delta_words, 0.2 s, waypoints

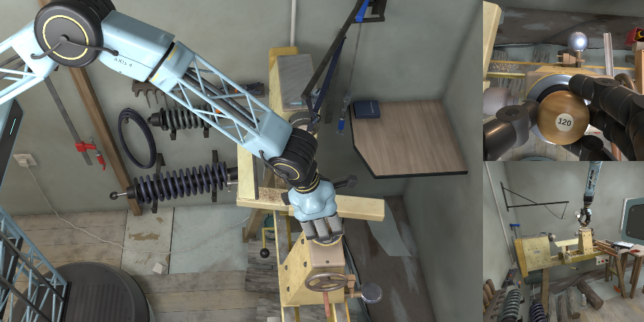R 150 1037 575, 31 95 -3, 3 -5 -100, 39, tips 0 -33 176, 30 13 178, 0 29 178, -30 7 177. Camera 2276, -4 80 60, 100 5 0

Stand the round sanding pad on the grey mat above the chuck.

R left 46 up 3 away 45 tipaway 0 close 14t500504499i500498499m500496499r500500501
